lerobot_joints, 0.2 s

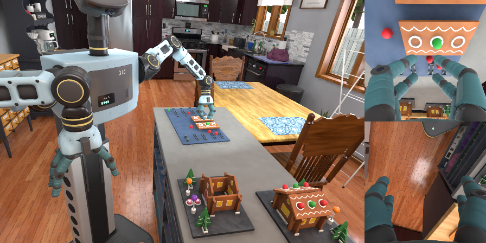R joints -14 102 30 134 -71 93 160, 331 -289 291, 0 0 -100, 36 93 0, 112, tips 19 -66 131, 19 66 131, -19 66 131, -19 -66 131. L joints 44 115 -94 84 -33 49 -14, 215 627 91, 25 -23 -94, 67 74 0, 25, tips 19 20 131, 19 -21 131, -19 -20 131, -19 21 131. Torso joints 779. Base. Camera 728 -538 653, -45 78 -43, 84 53 8
{"right_j1.pos": -14.3, "right_j2.pos": 101.9, "right_j3.pos": 29.6, "right_j4.pos": 134.1, "right_j5.pos": -71.3, "right_j6.pos": 92.5, "right_j7.pos": 159.9, "right_grip.pos": 100, "right_thumb_x.pos": 18.6, "right_thumb_y.pos": -65.9, "right_thumb_z.pos": 131.1, "right_index_x.pos": 18.6, "right_index_y.pos": 65.8, "right_index_z.pos": 131.2, "right_middle_x.pos": -18.6, "right_middle_y.pos": 65.8, "right_middle_z.pos": 131.2, "right_ring_x.pos": -18.6, "right_ring_y.pos": -65.8, "right_ring_z.pos": 131.2, "left_j1.pos": 43.5, "left_j2.pos": 115.2, "left_j3.pos": -94.3, "left_j4.pos": 84.3, "left_j5.pos": -32.7, "left_j6.pos": 49.3, "left_j7.pos": -13.6, "left_grip.pos": 23, "left_thumb_x.pos": 18.6, "left_thumb_y.pos": 20.4, "left_thumb_z.pos": 131.4, "left_index_x.pos": 18.6, "left_index_y.pos": -20.9, "left_index_z.pos": 130.8, "left_middle_x.pos": -18.6, "left_middle_y.pos": -20.4, "left_middle_z.pos": 131.2, "left_ring_x.pos": -18.6, "left_ring_y.pos": 20.7, "left_ring_z.pos": 131.0, "t1.pos": 779.0, "forward.pos": 0.0, "left.pos": 0.0, "turn_left.pos": 0.0}

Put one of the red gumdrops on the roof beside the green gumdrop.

{"right_j1.pos": -14.2, "right_j2.pos": 102.1, "right_j3.pos": 29.8, "right_j4.pos": 134.7, "right_j5.pos": -71.1, "right_j6.pos": 92.5, "right_j7.pos": 160.5, "right_grip.pos": 100, "right_thumb_x.pos": 18.6, "right_thumb_y.pos": -65.8, "right_thumb_z.pos": 131.2, "right_index_x.pos": 18.6, "right_index_y.pos": 65.7, "right_index_z.pos": 131.2, "right_middle_x.pos": -18.6, "right_middle_y.pos": 65.7, "right_middle_z.pos": 131.2, "right_ring_x.pos": -18.6, "right_ring_y.pos": -65.7, "right_ring_z.pos": 131.2, "left_j1.pos": 43.9, "left_j2.pos": 115.0, "left_j3.pos": -94.9, "left_j4.pos": 83.6, "left_j5.pos": -32.2, "left_j6.pos": 49.6, "left_j7.pos": -14.4, "left_grip.pos": 23, "left_thumb_x.pos": 18.5, "left_thumb_y.pos": 20.7, "left_thumb_z.pos": 131.3, "left_index_x.pos": 18.6, "left_index_y.pos": -21.0, "left_index_z.pos": 130.8, "left_middle_x.pos": -18.6, "left_middle_y.pos": -20.3, "left_middle_z.pos": 131.3, "left_ring_x.pos": -18.6, "left_ring_y.pos": 20.0, "left_ring_z.pos": 131.3, "t1.pos": 779.0, "forward.pos": -5.8, "left.pos": 7.0, "turn_left.pos": 1.2}
